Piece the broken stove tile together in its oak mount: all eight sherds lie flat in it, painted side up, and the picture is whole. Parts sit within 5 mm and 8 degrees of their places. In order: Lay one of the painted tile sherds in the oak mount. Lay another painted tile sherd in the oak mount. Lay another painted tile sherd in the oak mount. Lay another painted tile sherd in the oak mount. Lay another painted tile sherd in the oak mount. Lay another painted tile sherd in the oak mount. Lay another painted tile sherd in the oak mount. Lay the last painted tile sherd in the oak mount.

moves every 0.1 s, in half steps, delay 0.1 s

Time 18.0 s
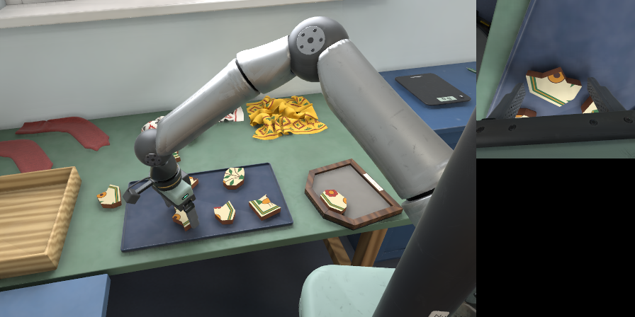C539 R460658389510599510428500570092e530550381

hold
R500498500501500501475
hold
hold
hold
R500500500
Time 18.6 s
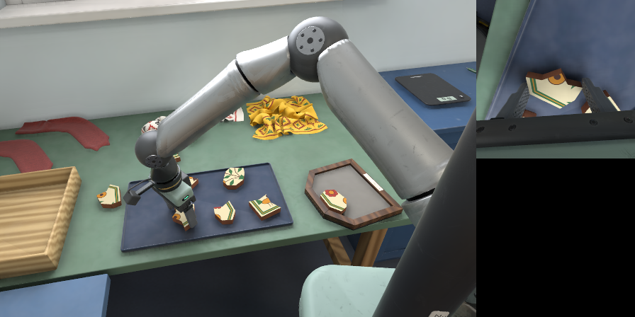C539 R460658389509599510428499570077e530550380

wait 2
R500474500
R507450499500502500500
R543442499500514500500
R580450505500526500500e567440493
R606468506500536500500e577440495
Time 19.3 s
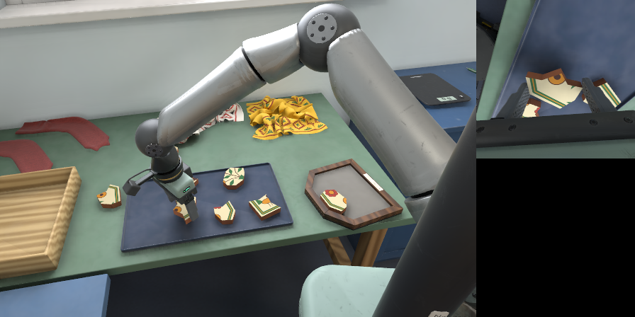C539 R464649389510599510432499573077e535543379

R617490504499540499500
R623500504499542499500
R623500504499542499500
R622500502499542499500
R622500505499542499500
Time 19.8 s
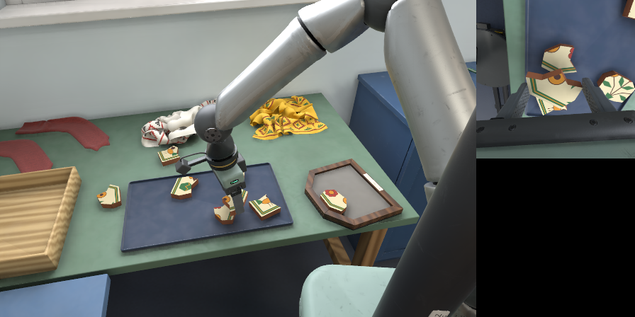C539 R499645390513599505467499594077e559525373

R622500505500542500500
R620500504500540500500e564468469
R620498504499540499500e564472469
R620498504499542499500
R620500504500542500500
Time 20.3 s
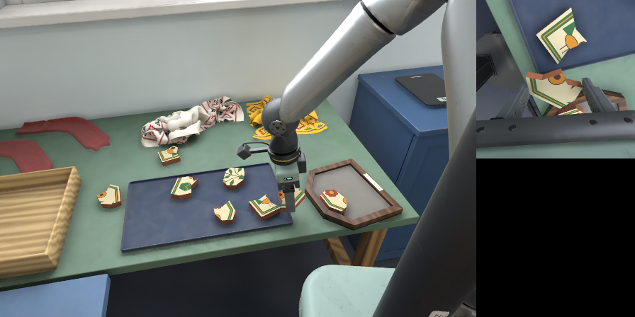C539 R529645391513599500503500600077e573517366

R620502504500540500500
R619502502499540499500
R612506503499538499500
R583518502500528500500
R551528502501518499500
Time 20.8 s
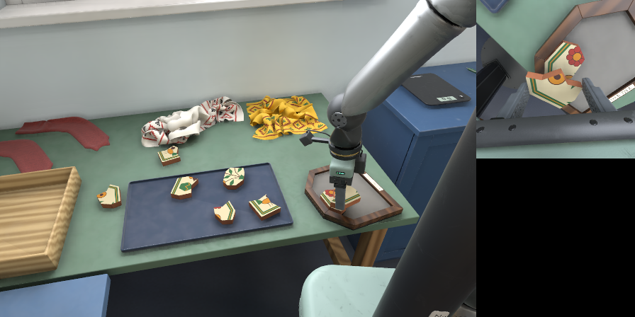C539 R562646392512599494541500591077e586512357

R523520501500508497500
hold
hold
hold
R500500500
R500502500
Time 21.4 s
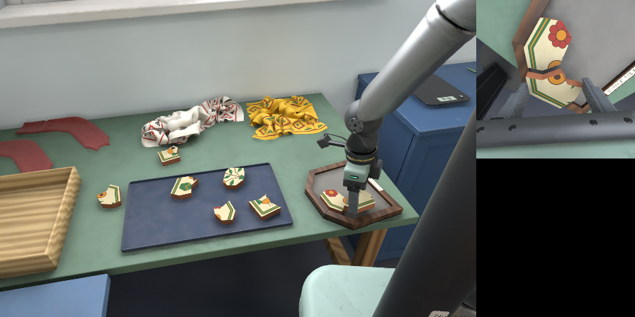C539 R569650392512599494548500587077e588513359

R500506503500502500500
R500508503
R500510500
R499510499
R500510500
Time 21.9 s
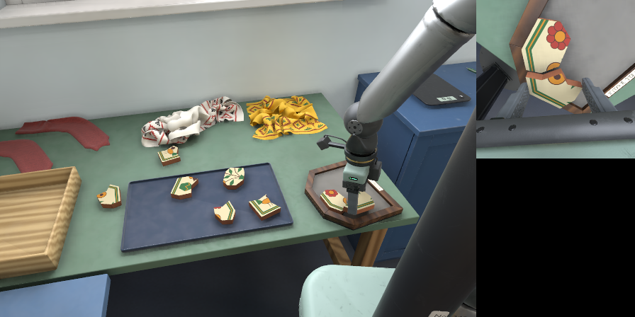C539 R569652392512599493549500587077e588515361

R500510500
R500512500
R499510499
R497508497500502500500
R497506497
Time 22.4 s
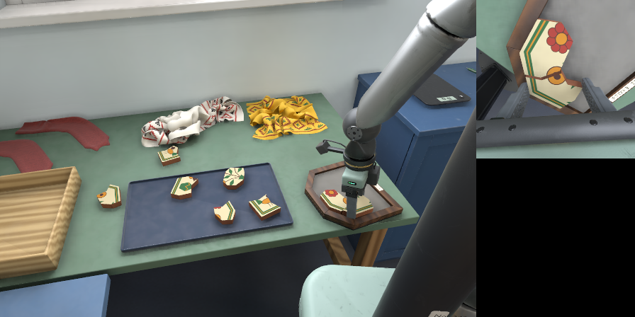C539 R569655392512599493549500587077e587516364

R499504499
R500502500
hold
hold
R500500500
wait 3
R500500500500500500514
R500500500500500500505
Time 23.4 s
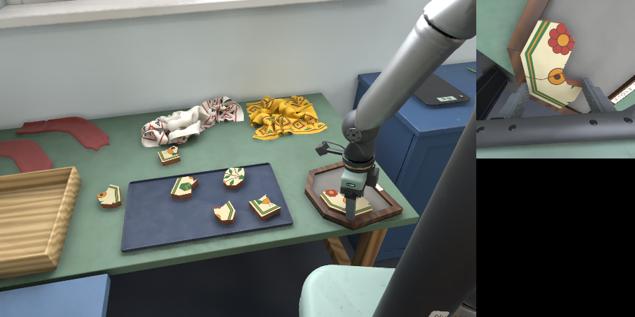C539 R569656392512599493550500587077e587517365

hold
hold
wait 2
R500474500
R492450500500502500482
R453450502503512503500
